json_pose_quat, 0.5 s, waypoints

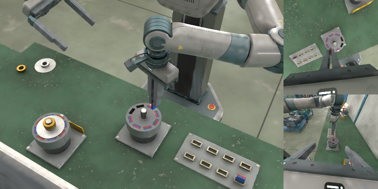R 627 -100 319, -4 86 -51, 100 1 -5, 128. L 633 195 189, 0 0 -100, -25 -97 0, 9. Camera 1182 504 936, -55 -36 -75, -55 84 0
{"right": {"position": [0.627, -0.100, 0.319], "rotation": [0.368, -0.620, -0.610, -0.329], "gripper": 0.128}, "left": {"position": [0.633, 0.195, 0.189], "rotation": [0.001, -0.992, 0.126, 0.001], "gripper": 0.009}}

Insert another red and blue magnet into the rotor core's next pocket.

{"right": {"position": [0.628, -0.100, 0.319], "rotation": [0.368, -0.619, -0.610, -0.330]}, "left": {"position": [0.652, 0.117, 0.151], "rotation": [-0.002, -1.000, -0.021, 0.000], "gripper": 0.000}}
